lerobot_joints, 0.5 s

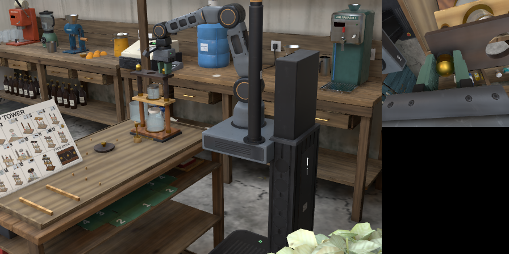R joints -11 8 100 0 72 105, 462 79 347, 0 0 -100, 100 -6 0, 27. Torso joints 575. Base. Camera -890 1695 833, 56 -75 -34, -81 -59 -4
{"j1.pos": -11.2, "j2.pos": 7.7, "j3.pos": 100.1, "j4.pos": -0.1, "j5.pos": 72.2, "j6.pos": 104.9, "grip.pos": 28, "t1.pos": 574.8, "forward.pos": 0.0, "left.pos": 0.0, "turn_left.pos": 0.0}

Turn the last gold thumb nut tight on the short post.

{"j1.pos": -11.1, "j2.pos": 7.6, "j3.pos": 100.1, "j4.pos": 0.1, "j5.pos": 72.1, "j6.pos": 166.7, "grip.pos": 1, "t1.pos": 574.9, "forward.pos": 0.0, "left.pos": 0.0, "turn_left.pos": 0.0}
